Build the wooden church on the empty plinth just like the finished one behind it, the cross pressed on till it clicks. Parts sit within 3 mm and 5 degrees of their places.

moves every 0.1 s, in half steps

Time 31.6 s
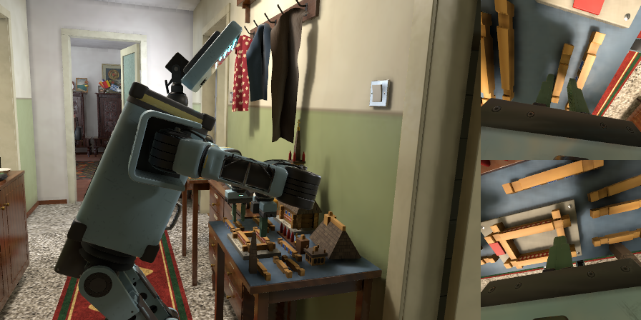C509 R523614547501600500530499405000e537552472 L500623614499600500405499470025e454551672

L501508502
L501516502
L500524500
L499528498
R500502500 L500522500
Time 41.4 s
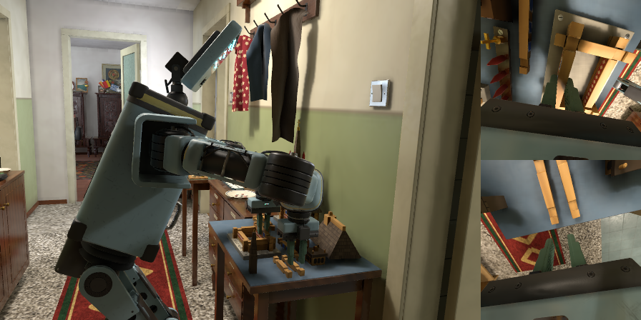C509 R544616499501600499596499529025e523538428 L523618565499600500404499471014e492555634

hold
hold
hold
L498498501
L498482501
L503466498
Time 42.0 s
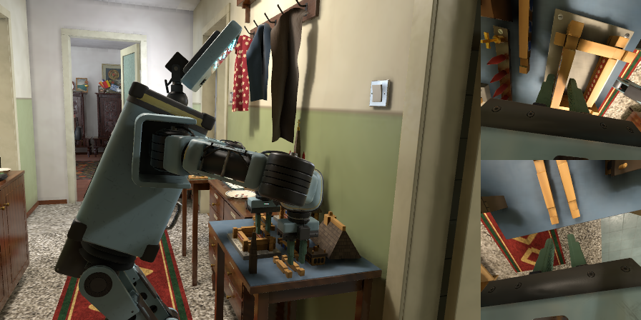C509 R544616499501600499596499530025e523538428 L522617565499600500404499471025e492554634

L520460493
L542464489
L569482482500498500500
L585504478
L576536479
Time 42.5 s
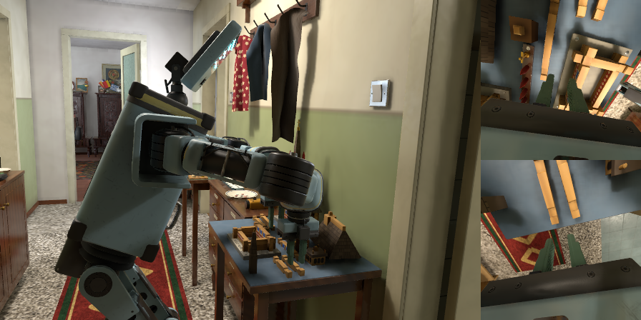C509 R544616499501600499596499530025e523538428 L536611561499600500405499470025e496551626

L555560484
L530564493
L513550498500498497500
L503528500
hold
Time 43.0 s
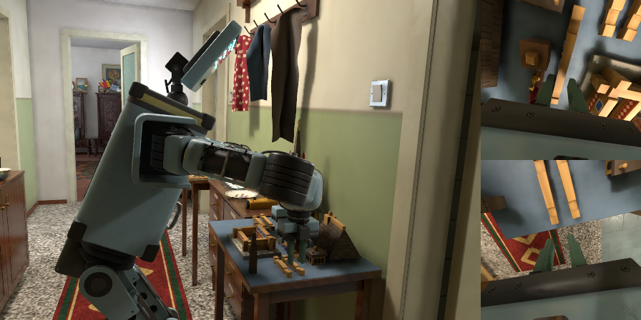C509 R544616499501600499596499530025e523538428 L544624559499600500405499469025e497556618

hold
L500500500
L500502500
L500506500
L502514499
L502524499
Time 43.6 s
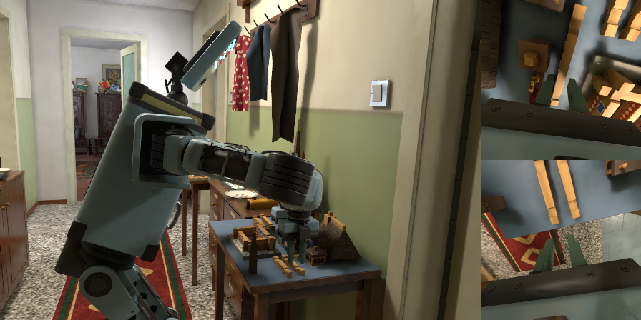C509 R544616499501600499596499530025e523538428 L544625559500600500405500469025e497557618

L500528500
L497522500
L500512500
L500504500
hold
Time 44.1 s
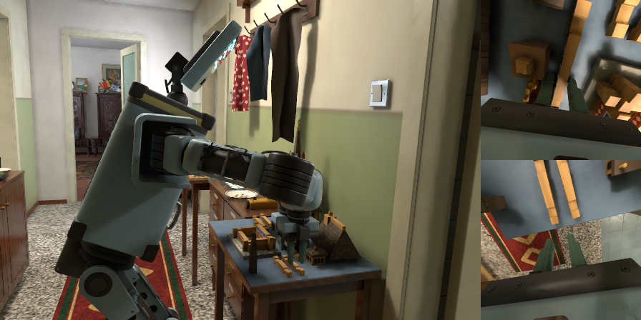C509 R544616499501600499596499530025e523538428 L544630559500600500405500469025e496559617

L500500500500500500475
hold
hold
hold
L500496500
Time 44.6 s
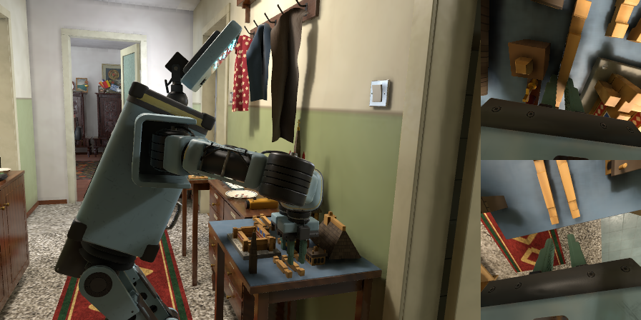C509 R544616499501600499596499530025e523538428 L544630559500600500405500469014e496559617

L500480500
L498458501
L482432503
L464416504
L437424509498502501500
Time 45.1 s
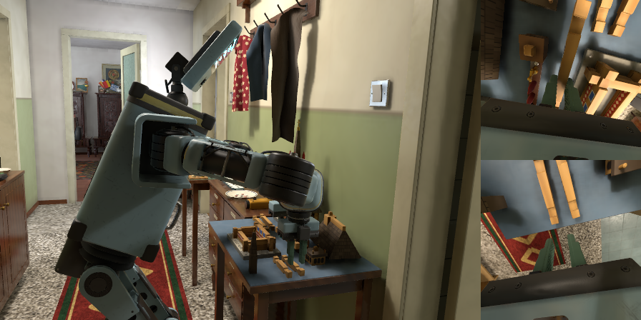C509 R544616499501600499596499530025e523538428 L540616560500600500405500469014e497553622

R498498504 L411446513
R490494524 L395472515
R481490549 L392490515
R471504573 L392504515501502502500
R465520585 L401514513
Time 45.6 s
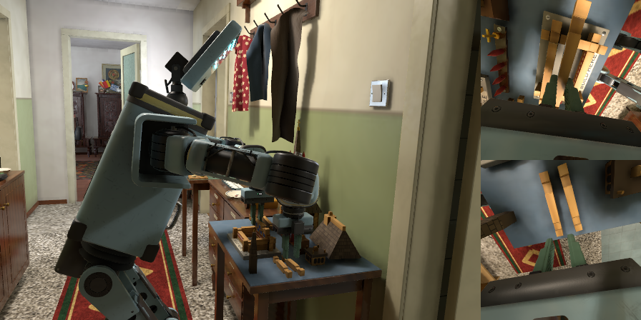C509 R540615509501600499596499530025e527539435 L514609563500600500404500470014e491552637

R474538563e530522562 L433526509
R488548531e515520538 L465530506
R496534508 L487520499
hold
R500502500
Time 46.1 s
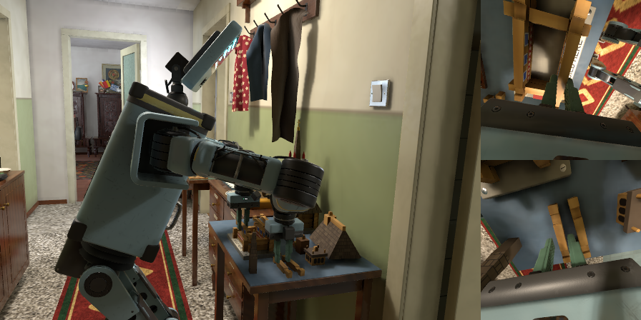C509 R537623517501600499596499529025e532544445 L504614564499600500404500471014e489556639

hold
L500502500
R500506500 L500504500503500500500
R500514497 L501508502507500502500
R500524497 L501516502
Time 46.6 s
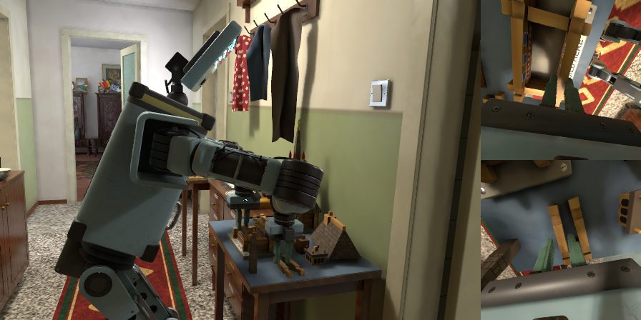C509 R537625517501600499596499530025e532545445 L504615565499600502404499471014e489556638

R502530499 L500522500
R501522502 L498516501
R500512500500500500475 L500508500500500500511
hold
hold
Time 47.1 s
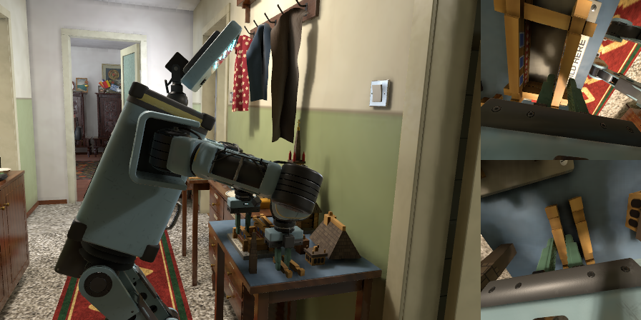C509 R537630517501600499595499530015e531547445 L504618565498600503404499471025e489558638

hold
R500496500 L498496501
R498476501500494500500 L498480501
R498456504500486500500 L502462503
R496444508500466500500 L513458525
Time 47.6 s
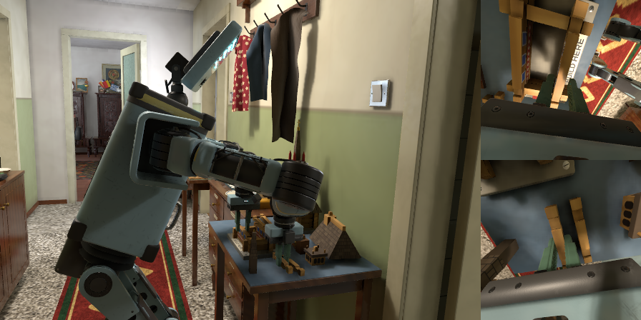C509 R537625517501600499594499534014e532545445 L504614565498600503404499471025e489555638

R493442510500446500500 L523466552500502500500
R487446519500436500500 L533482580
R483452527498434501500e513466525 L543492597499502498500e456472569
R478462538498432501500e517470537 L548498606497504500500
R475472543500432500500e516480543 L549500608
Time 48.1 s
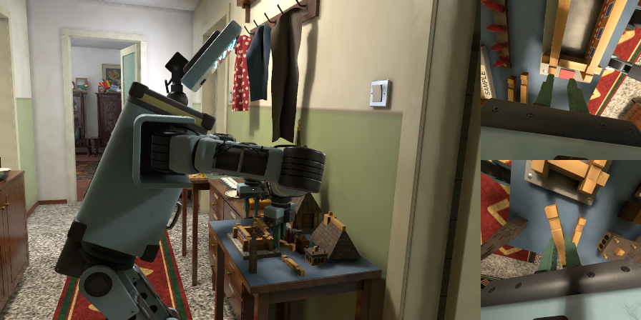C509 R533611524501600499560500580014e534536449 L513609586499600502404499473025e480548654

R471482548500432500500 L547502609500502500500
R469490550500432500500 L546502607499504498500
R469498550500434500500 L547508605
R471500551500434500500 L548518606499502498500
R471500551501436502500 L542538595
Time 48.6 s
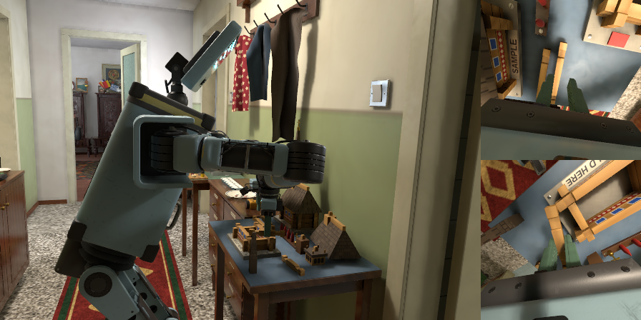C509 R525609537501600499501501600014e538535464 L526611615499600500403499475025e469546664

R473502547501442502500e506496555 L535556578500504500500
R477512536500460500500 L522558551
R486518525500480500500 L509550523
R493514510 L502530506
R497504502
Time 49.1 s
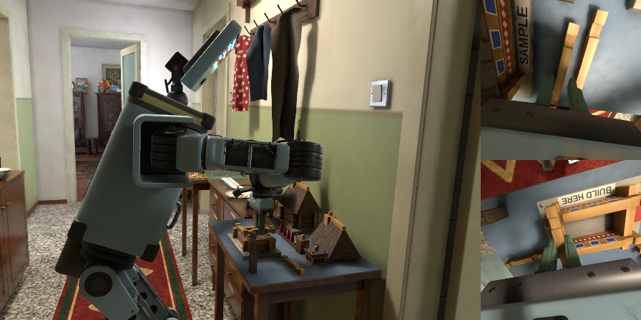C509 R520612546501600499470501595014e539536474 L531624627499600500403499477025e467551664

hold
R500500500 L500500497
hold
hold
R501504502
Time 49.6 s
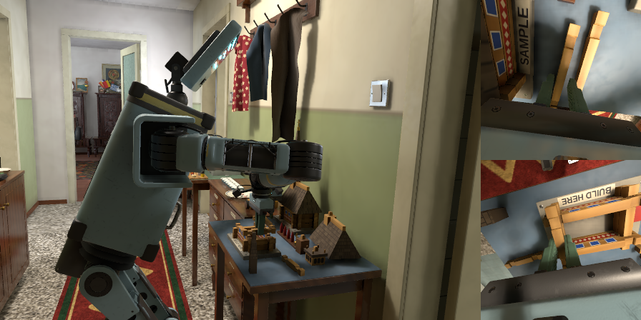C509 R520612546501600499470501596014e539536474 L531624627499600500403499477025e467551664

R502512503
R502520503
R501522502
R500514500
R500506500502500499511
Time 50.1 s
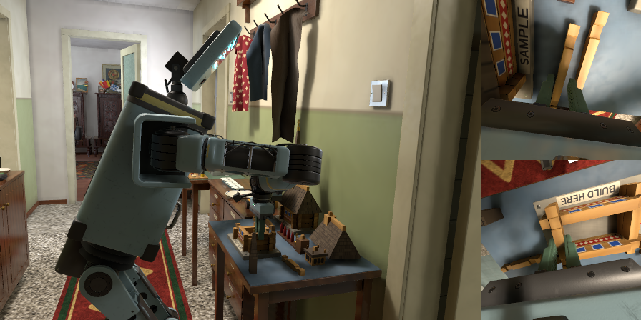C509 R520616546501600499471501596014e539539475 L531624627499600500403499477025e467551664

hold
hold
hold
R500496500
R500478500
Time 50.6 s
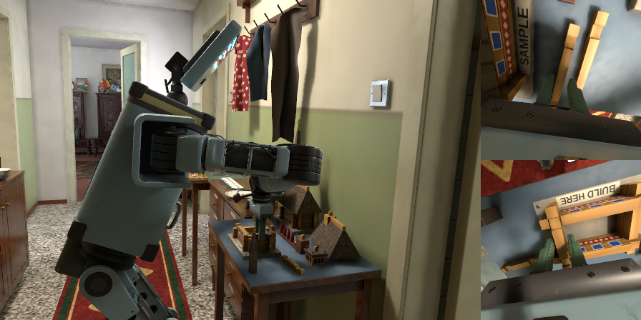C509 R520616546501600500471501596025e539539475 L531624627499600500403499477025e467551664

R503460498500504500500
R512456486499518498500
R526464474499536498500
R536480464500552500500
R541496458500560500500
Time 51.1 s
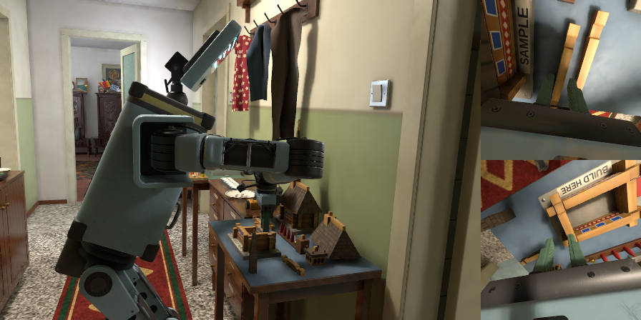C509 R525607541502600499495501600025e539534468 L531624627499600500403499477025e467551664

R543508457500564500500e493500450
R545512457500566500500e492502451
R545516457500566500500e490508455
R541520458500564500500e489510458
R541526458500566500500
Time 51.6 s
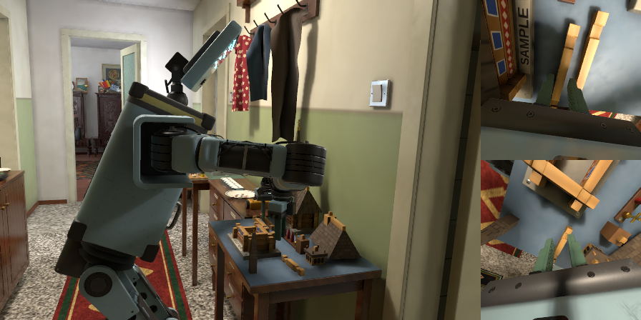C509 R537610530502600499553500585025e536536455 L531624627499600500403499477025e467551664

R539530462500564500500
R535536467500562500500
R527542473500560500500
R519546481500546500500
R510542490502528499500
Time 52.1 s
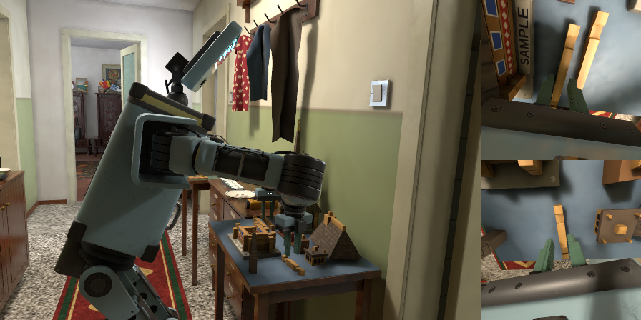C509 R545620521501600499590500545025e534542449 L531624627499600500403499477025e467551665

R505526496
R502508499500504500500
hold
hold
R500506500
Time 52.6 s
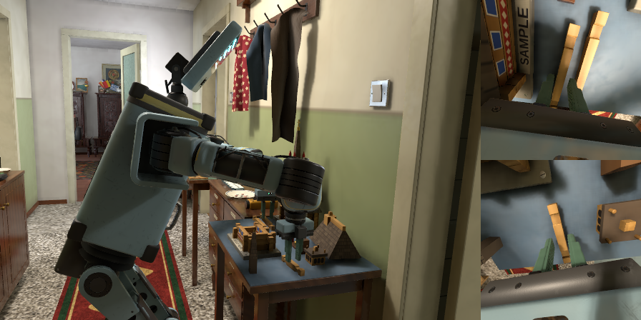C509 R546624520501600499592499539025e533544449 L531624627499600500403499477025e467551665

R500514500
R500524500
R500528500e500508507
R500522500
R502510499500500500475
